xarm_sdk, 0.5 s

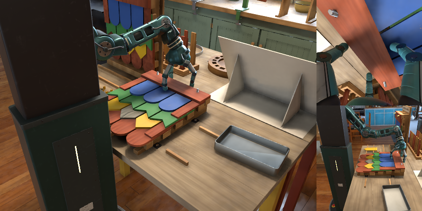R -15 -520 82, -1 4 -100, 80 60 2, 113, tips 0 -65 153, 56 32 153, -56 32 153. Base. Camera -799 214 633, 66 -54 -53, -63 -78 1
arm.set_servo_cartesian([-14.8, -520.4, 82.5, 179.0, -2.0, 127.3])
arm.set_gripper_position(649)
arm.move_thumb(0.0, -65.0, 152.7)
arm.move_index(56.0, 32.4, 152.6)
arm.move_middle(-55.9, 32.3, 152.7)
base.move(0.0, 0.0, 0.0)

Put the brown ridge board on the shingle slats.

arm.set_servo_cartesian([-15.1, -520.6, 81.5, 179.1, -2.0, 127.3])
arm.set_gripper_position(584)
arm.move_thumb(0.0, -58.0, 152.7)
arm.move_index(50.7, 29.6, 152.5)
arm.move_middle(-50.7, 29.6, 152.6)
